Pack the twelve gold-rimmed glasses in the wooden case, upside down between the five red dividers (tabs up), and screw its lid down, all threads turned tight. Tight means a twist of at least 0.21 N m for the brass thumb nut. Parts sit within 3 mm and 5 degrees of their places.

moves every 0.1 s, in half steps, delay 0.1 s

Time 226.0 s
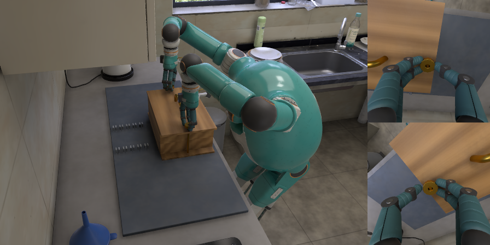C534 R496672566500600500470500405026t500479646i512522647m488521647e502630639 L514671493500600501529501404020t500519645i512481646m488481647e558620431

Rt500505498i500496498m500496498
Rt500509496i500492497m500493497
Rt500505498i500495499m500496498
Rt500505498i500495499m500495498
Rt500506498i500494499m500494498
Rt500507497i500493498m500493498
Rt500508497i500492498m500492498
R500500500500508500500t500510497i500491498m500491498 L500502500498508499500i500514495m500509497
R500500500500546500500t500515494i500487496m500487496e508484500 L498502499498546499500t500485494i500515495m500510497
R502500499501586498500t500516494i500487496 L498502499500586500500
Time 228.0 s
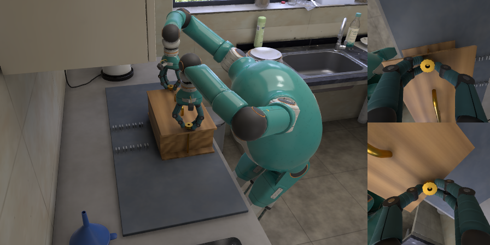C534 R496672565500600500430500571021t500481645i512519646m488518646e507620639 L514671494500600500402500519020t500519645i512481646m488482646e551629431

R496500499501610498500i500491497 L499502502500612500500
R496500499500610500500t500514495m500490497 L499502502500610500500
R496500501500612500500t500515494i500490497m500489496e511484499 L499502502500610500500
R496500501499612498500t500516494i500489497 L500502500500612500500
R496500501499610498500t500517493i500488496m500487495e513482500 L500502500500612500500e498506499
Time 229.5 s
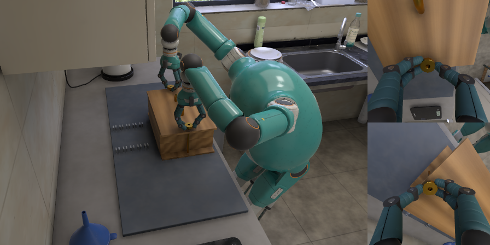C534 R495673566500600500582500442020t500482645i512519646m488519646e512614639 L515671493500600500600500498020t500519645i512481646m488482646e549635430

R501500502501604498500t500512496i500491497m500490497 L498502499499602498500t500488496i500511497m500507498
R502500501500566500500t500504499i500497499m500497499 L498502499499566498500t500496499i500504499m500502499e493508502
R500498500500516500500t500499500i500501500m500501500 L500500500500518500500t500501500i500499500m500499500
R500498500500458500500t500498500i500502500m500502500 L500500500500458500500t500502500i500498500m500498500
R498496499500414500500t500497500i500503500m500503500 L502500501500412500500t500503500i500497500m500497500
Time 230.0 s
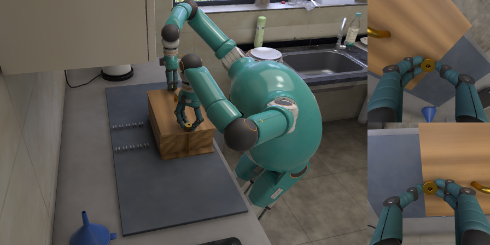C534 R495672566500600500527500404022t500481645i512521646m488520647e514611639 L515671493500600500576500435022t500521645i512481647m488481646e548636430

R498496499499394502500t500496500i500504500m500504500e489514503 L501498502499394502500t500504500i500496500m500496500e511478499
R498498499499390502500 L501496502499390502500i500496500
R501498498499390502500t500497500i500501500 L499496502500390500500m500497500
R499500498500390500500t500498500e488514498 L499498502502388501500t500501500m500498500e512480502
R499500498500388500500t500498500m500501500 L498498501499388502500t500501500
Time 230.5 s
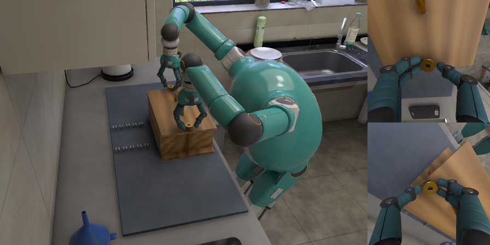C534 R495672566500600500596500472032t500476645i512525646m488524647e510616639 L515671494501600500595499531032t500525645i512475647m488476647e551631430

R501500498499388502500 L499498502499390502500m500499500
R501500498499390502500e490514499 L499500502500390500500e510480503
R501500498499390502500 L498500501500390500500
R501500498499390502500 L498500501500390500500
R502502499499388502500 L498500499499390502500e512482502
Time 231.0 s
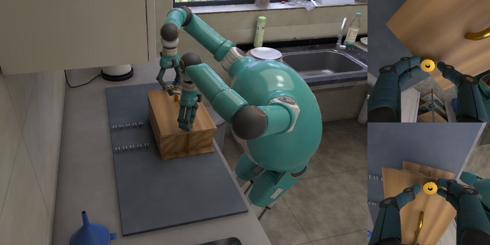C534 R495671565501600500580500560034t500474645i512525646m488525647e508619639 L514671494500600500533500594033t500526645i512475647m488475647e553627431

R502500499499388502500e492512498 L498500499499388502500
R502500499501390502500 L498500499500388500500
R502500501501390502500 L498500499502390501500
R502502501500390500500e492516500 L498500499499390502500e511482503
R502500501500390500500 L499500498500390500500
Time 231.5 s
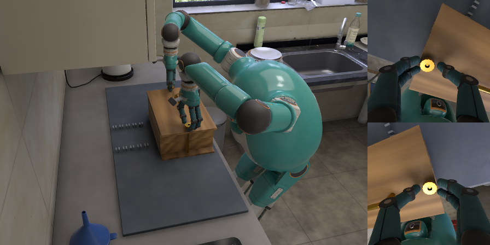C534 R495672565500600500481500598034t500474645i512525646m488525647e504624639 L514671494500600500429500570033t500526645i512475647m488475647e556621432

R504498501499390502500 L499498498500390500500
R502500501499388502500e491516501 L499500498500390500500e511482503
R501500502500388500500 L501500498500390500500
R501500502500390500500 L501500498500388500500
R499502502499390502500e492516500 L501502498500388500500e513482506
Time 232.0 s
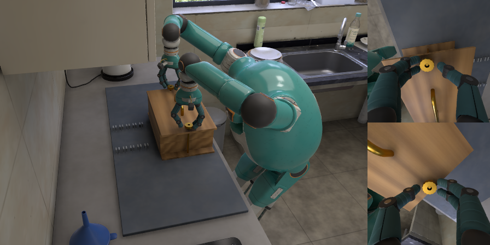C534 R496671565500600500410500544034t500474645i512525646m488525647e502628638 L514671493500600500401500486033t500526645i512475647m488475647e558618433

R499502502499390502500 L501500498500390500500
R501500504500390500500 L502500499500390500500
R499500502500390500500e492518500 L502500499500390500500
R498502501499390502500t500504500i500496500m500496500 L502502499498390499500t500496500i500504500m500504500e504494501
R498502501501388502500t500505500i500495500m500495500 L502502501498390499500t500495500i500505500m500505500
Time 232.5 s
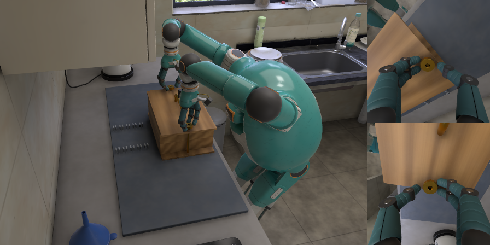C534 R496672566501600500416500447034t500474645i512525646m488525647e500633638 L514671493500600500460501408033t500526645i512475647m488475647e561614434

R498504501501396502500m500495500 L502504501500396500500t500495500i500505500m500505500
R498504501500434500500t500505500i500495500m500495500 L500502500500434500500t500495500i500505500m500505500
Rt500502499i500498499m500498499 L500500500500476500500t500497499i500502499m500502499
Rt500509496i500492497m500492497 Lt500490496i500508497m500508497
R502500501t500515493i500487495m500488495 Lt500482492i500514495m500513495
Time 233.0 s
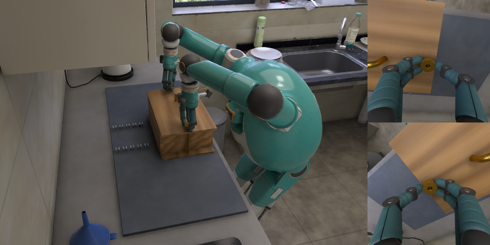C534 R495672566500600500470500405024t500480645i512521647m488520647e498637637 L514671493501600500529500404024t500521646i512480647m488480647e562612435

R502500501500508500500 L500500500500508500500t500482492i500515495m500514495
R502498501500546500500t500514495i500487496m500488496e507486504 L500498500500546500500t500481492i500516494m500514495
R502498499500586500500t500517493i500484495m500485495 L498498499500586500500t500485495i500513496m500511497
R502498499501606498500t500516493i500485495m500486495 L498498499500606500500m500510497e492514493
R502498499501610498500t500515494i500487496m500488496 L498498499500610500500
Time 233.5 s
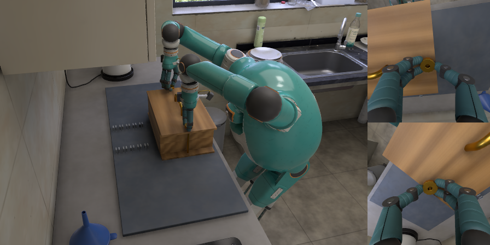C534 R496672566500600500441500419021t500482644i512520646m488518646e499635638 L514672493501600500497500400020t500519645i512480646m488482646e561614434

R502498499500610500500 L498500501500610500500t500486495
R501498496500610500500m500489496e511478503 L499500502500610500500t500488495i500513496m500510497e491514495
R501498496499612498500t500514494 L499500502500612500500i500512496m500509497
R499498498499612498500i500488496 L499500502500612500500t500489495
R499500498501612498500e508482500 L498500501500610500500t500489496i500511496m500508497
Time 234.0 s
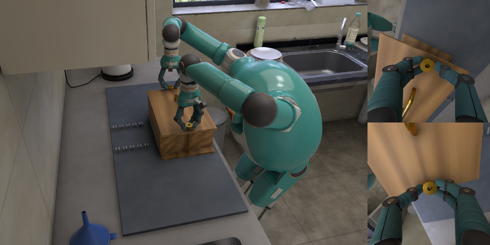C534 R496672566500600500400500507021t500482644i512519646m488518646e502630639 L514672493500600500413500450021t500519645i512480647m488481646e558618433

R499498498500610500500 L500500500500610500500
R497498497500610500500t500517493i500487495m500488496 L500500500500610500500t500488496i500512496m500509497e492512498
R497500497501612498500t500514494i500489496m500490496 L499500502500612500500t500486494i500513495m500511496
R496498499501612498500t500517493i500487495m500488496e511480499 L499500502500612500500t500484493i500515495m500513496
R494498498500610500500t500519492i500485495m500486495 L500500500500610500500t500483493
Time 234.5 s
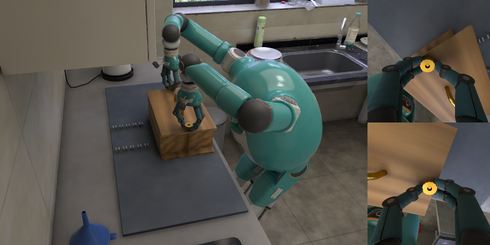C534 R496673565501600500464500593021t500481644i512519646m488518646e504625639 L514672494500600500418500557021t500519645i512480646m488481646e555624431

R494498500500610500500t500517493i500487495m500488496 L500500500500610500500i500516494m500514495e492514498
R494498500500612500500t500519492i500485495m500486495 L500500500500610500500
R496500501501612498500t500521490i500483494m500484494e511482503 L500500500500612500500m500513495
R495500503501612498500 L498500499498612499500
R495498503500610500500 L498500499498610499500
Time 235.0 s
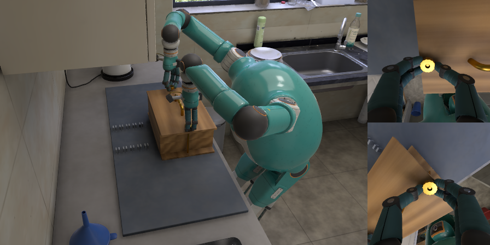C534 R495673565501600500561500580020t500482644i512519646m488518646e507620639 L515672494500600500506500600020t500519645i512481646m488482646e552628431

R495498503500610500500t500520491i500484494e513484504 L500500500501610498500e492516498
R496500505501612498500 L498500499501610498500
R496498505501612498500 L498500499500610500500
R498498506501610498500e514482502 L498500499500612500500e492516498
R499500504500610500500 L498500499500612500500
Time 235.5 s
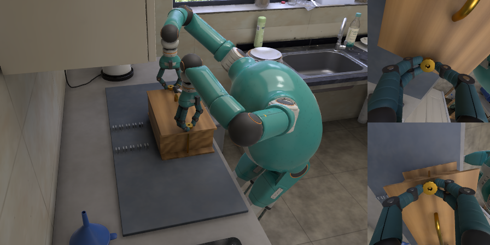C534 R495673565501600500600499500020t500482644i512519646m488518646e509617639 L515672494500600500583500556020t500519645i512481646m488482646e550633430

R501500504500610500500 L500500500501612498500e499506498
R501500504501612498500 L498500499501612498500e500500500
R501498504501612498500 L498500499500610500500t500485494i500513496m500510497
R501498502501604498500t500513495i500489496m500490496 L500500500500602500500t500491497i500508498m500506499
R501498502501564498500t500504499i500496499m500496499 L500498500500566500500t500497499i500503499m500502499
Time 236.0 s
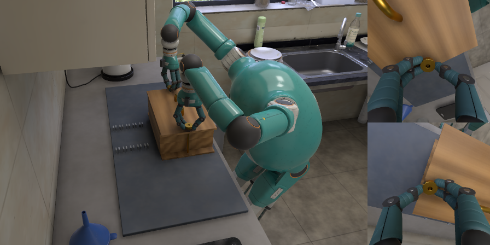C534 R495673566500600500552500414020t500482644i512519646m488518646e512613639 L515672493500600500591500459020t500519645i512481646m488482646e549635430

R501496502500516500500t500499500i500501500m500501500 L499498502500518500500t500501500i500499500m500500499e499496504
R500496500499458502500t500498500i500502500m500502500e500500500 L501498502498460499500t500502500i500498500m500498500
R500496500499414502500t500497500i500503500m500503500 L501496502500414500500t500503500i500497500m500497500
R498496499500394500500t500497500 L501496502499392502500t500503500i500497500m500497500
R498500499500390500500m500502500e487516500 L499498502500388500500e510480501
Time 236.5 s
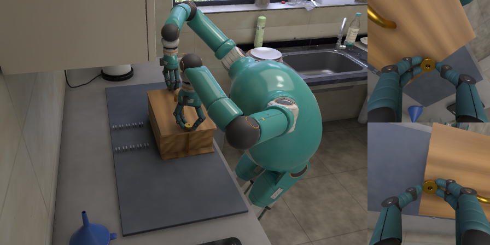C534 R495672566500600500563500422027t500479645i512523646m488522646e512614639 L515671493500600500596500471027t500522645i512478646m488479646e550634430

R499498498499388502500 L499498502500390500500
R501498498499388502500 L499498502499390502500t500502500m500498500
R501500498501390502500 L499500502499390502500i500499500m500498500e513480500
R499502498499390502500t500498500i500501500m500501500e490514499 L499500502502390501500
R501500498499390502500 L499498502502388501500t500501500
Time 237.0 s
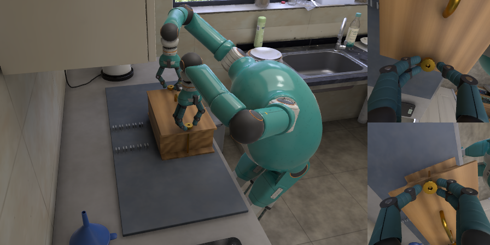C534 R495672565500600500599500513029t500477645i512524646m488523646e509618639 L515671494500600500575500566032t500525645i512476647m488476646e552628431

R501500498499390502500t500498501m500502500 L498500501500388500500m500499500
R502500499499388502500t500498501e490514497 L498500501500390500500e509480505
R502500499499388502500 L498500499499390502500
R502500499499390502500 L498498499499390502500
R502502499501390502500e490514497 L498500499500390500500e509482505
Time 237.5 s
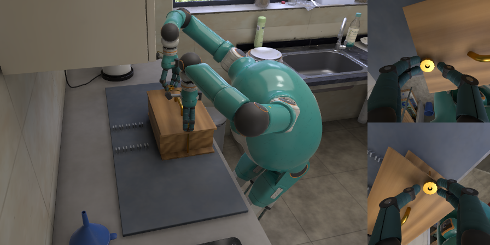C534 R495671565500600499550500587033t500474645i512525647m488525646e506621639 L514671494500600500493500600033t500526645i512475647m488475646e554624431

R502500501501390502500 L498500499500388500500
R502500501500390500500 L499500498500388500500
R502500501500390500500e492514500 L499500498500390500500
R502500501499388502500 L499500498500390500500
R503500503499388502500 L501500498499390502500e513480506
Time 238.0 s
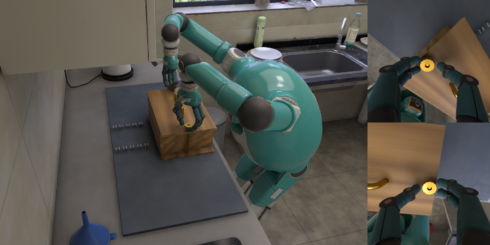C534 R496672565501600500452500588034t500474646i512525647m488525646e504626639 L514671494500600500411500546033t500526645i512475647m488475646e556620432

R501502502500390500500 L501500498500390500500
R499500502500390500500e492514498 L501498498500390500500
R499500502499390502500 L499500498500390500500
R501500502499390502500 L501500498500390500500e513480506
R501500502499388502500 L502500499500388500500
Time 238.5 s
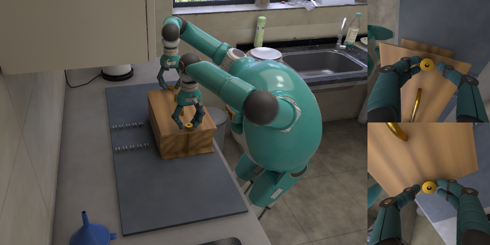C534 R496672565500600500400500505034t500474646i512525647m488525646e501630639 L514671493500600500415500448033t500526645i512475647m488475646e559616433

R499500502499388502500 L502500499500388500500
R498502501501390502500t500504500i500496500m500496500e491518495 L502504499500390500500t500496500i500504500m500503500e502498501
R498504501502390501500t500505500i500495500 L502504501500390500500t500495500i500505500m500504500
R498504501500396500500t500505500m500496500 L502502501500396500500i500505500
R498502501500434500500t500505500i500495500m500496500e496512501 L502500501500434500500t500495500i500505500m500504500
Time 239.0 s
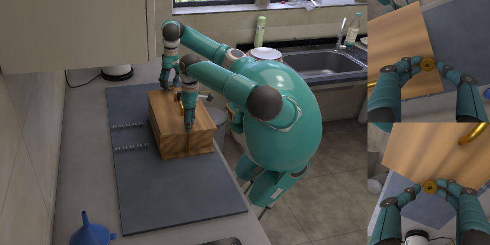C534 R496672566500600500444500417029t500477646i512522647m488523646e499636638 L514671493500600500500500400029t500523645i512478647m488477646e562613434

Ri500500499m500496500 Lt500496500i500501500m500504500
Rt500501500i500499500m500500501 Lt500501500m500504500
R502500501500500500500t500510496i500491497m500493498 Lt500491496i500508497m500506498
R502500501500508500500t500516493i500486495m500488495 L500502500500508500500t500484493i500514495m500511496
R502500499500546500500t500514494i500487496m500489496 L498502499500544500500i500513496
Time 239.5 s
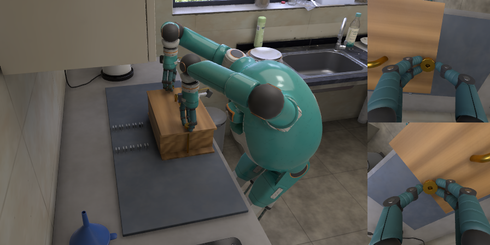C534 R496672566500600500470500405022t500482645i512521647m488520647e498637637 L514671493500600500528500404022t500520645i512481646m488480646e562612434

R502500499500586500500t500513495i500487496m500489496 L498500499500586500500t500485495
R502498499500606500500e511478505 L498500499500606500500i500512496m500510497e490512497
R501498498501610498500i500488497 L498500499500610500500i500513496
R501498496501612498500m500490497 L498500501500612500500
R501500496498612499500e511478503 L498500501500612500500
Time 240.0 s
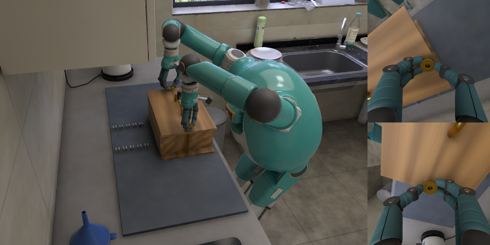C534 R496672566500600500414500449021t500482645i512520646m488519646e500633638 L514672493500600500458500409020t500519645i512481646m488481646e560615433

R499500498498610499500 L498500501500610500500t500487495i500512496m500509497
R499498498501610498500 L498500501500610500500t500488495e490512497
R497500497501612498500t500512495i500489496m500491497 L498500501500610500500i500511496
R497500497500612500500 L499500502500612500500t500489496m500509497
R497500497500610500500i500490497e510480501 L499500502500612500500t500487495i500512496m500510497
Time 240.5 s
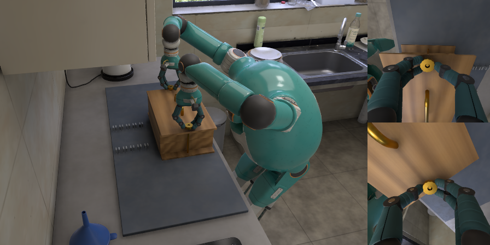C534 R496672565500600500412500547021t500481645i512519647m488519646e502629639 L514672493500600500401501489020t500518645i512481647m488481646e557620432

R497500497501610498500t500515495i500490497m500491497 L499500502500610500500t500489496i500511496m500509497
R496500499501612498500t500517493i500488496m500489496 L499500502500610500500e492512498
R496500499500612500500i500487496m500488496 L499500502500610500500
R496500501500610500500e511482503 L500500500500612500500t500488496m500510497
R496500501498610499500 L500500500500612500500t500486495i500513496m500511497
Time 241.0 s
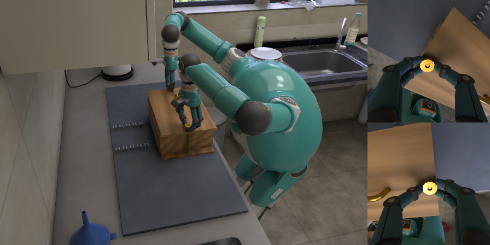C534 R496673565500600500494500600021t500482645i512519646m488519646e504624638 L514672494500600500439500579021t500518645i512481646m488481646e554624431

R496500501499612498500 L500500500500610500500t500484493i500514495m500512495
R495500503501612498500e512482502 L500500500501610498500m500513495e492514498
R495500503501610498500 L500502500501610498500
R497500503500610500500 L500500500500612500500m500512496
R497500503501612498500t500515494i500488496m500489496 L500500500500612500500e492516498
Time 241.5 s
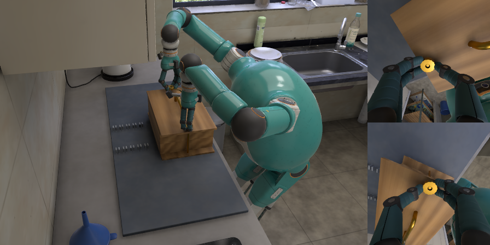C534 R495673565500600500582500558021t500482645i512519646m488519646e507620639 L515672494500600500535500594020t500519645i512481646m488481646e552629431

R499500504501612498500 L501500498500610500500
R499500504501610498500e515480500 L501500498500610500500
R499500504501610498500t500513495i500489497m500491497 L501500498498612499500
R501500504501610498500t500514494i500488496m500489496 L499500498498612499500e489518501
R501500504501610498500t500515494 L498500499501610498500t500486494i500512496m500510496e500500500
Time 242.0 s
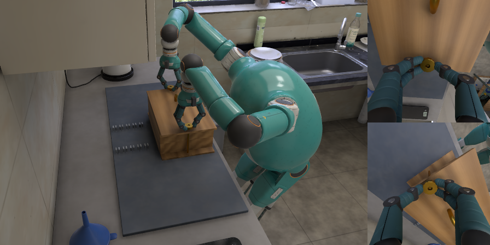C534 R495673565500600500592500460021t500482645i512520647m488519646e510615639 L515672493500600500598500518020t500519645i512481646m488481646e549634430

R501500502501612498500i500487496 L499500498501610498500t500487495i500511497m500509497
R503500503501604498500t500511496i500490497m500491497 L499500498500604500500t500490497i500508498m500507498e496510499
R502498501500566500500t500504499i500497499m500497499 L498500499500566500500t500496499i500503499m500503499
R502498501500516500500t500499500i500501500m500501500 L500498500500516500500t500501500i500499500m500499500
R500496500500458500500t500498500i500502500m500502500 L500498500500458500500t500502500i500498500m500498500
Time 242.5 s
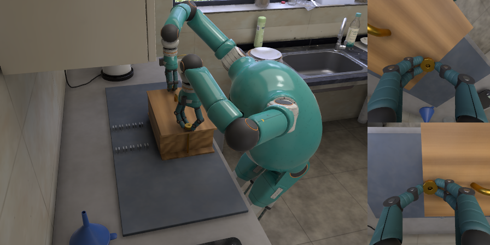C534 R495673566500600500527500404021t500482645i512520647m488519646e513612639 L515672493500600500576500435021t500519645i512481646m488481646e549636430

R498496499499414502500t500497500i500503500m500503500e494510500 L501498502500414500500t500503500i500497500m500497500e510478501
R498498499499394502500t500496500i500504500m500504500 L501496502500394500500t500503500i500497500m500497500
R498496499499390502500 L501496502500390500500
R498498499499388502500t500497500m500502500 L499498502500388500500t500502500i500498500m500498500e510478503
R499500498501388502500t500498500 L499500502500388500500t500502500i500498500m500498500
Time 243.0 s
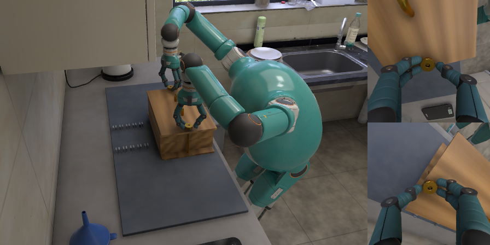C534 R495672566500600499588499453031t500476645i512525647m488524646e510616640 L515671494500600500599500511029t500524645i512477647m488477646e551631430

R501500498501390502500t500498500e490512497 L499498502499390502500t500502500
R501500496500390500500 L499500502500390500500e509480505
R501500498500390500500 L498500501500390500500
R501500498499390502500m500501500 L498500501499390502500
R501500498499388502500e490514499 L498500499499390502500e510482503
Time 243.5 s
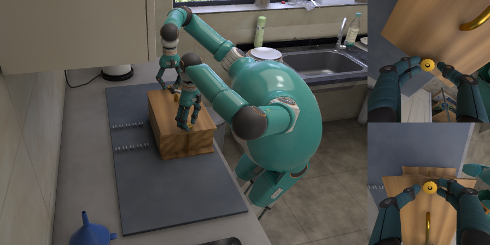C534 R495672565501600500586500551034t500474645i512525647m488524646e507620639 L514671494500600500542500591033t500526646i512475647m488475646e553626431

R502500499499388502500 L498498499500388500500
R502500499499390502500 L498500499500388500500
R502502499499390502500e492514500 L498502501500390500500e511482503
R502500499499390502500 L498500499499390502500
R504500501499390502500 L499498498499390502500
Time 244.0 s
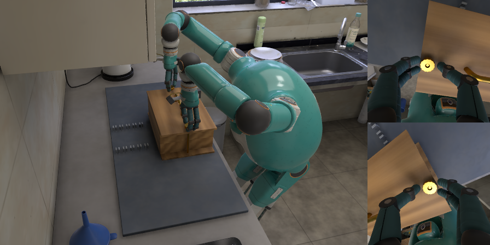C534 R495672565500600500511500599034t500474645i512525647m488525646e505623639 L514671494501600500454500589033t500526646i512475647m488475646e555622432

R501500502502388501500 L499500498500390500500e511482503
R501500502502388501500 L499500498500390500500
R502500501499390502500e494512500 L501500498500390500500
R502500501499390502500 L501500498500390500500
R501500502499390502500 L501500498499388502500
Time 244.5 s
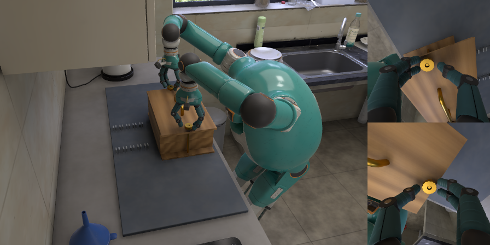C534 R496672565500600500421500561034t500474645i512525647m488525646e502628638 L514671493501600500400501507033t500526646i512475647m488475646e558618433

R499502502500390500500e492518500 L501500498499388502500e513482506
R499500502500390500500 L501500498500390500500
R499498502500388500500 L502500499500390500500
R499502502499388502500e492520500 L502502499500390500500
R498504501499390502500t500504500i500495500m500496500 L502502499500390500500t500496500i500504500m500503500e504496501
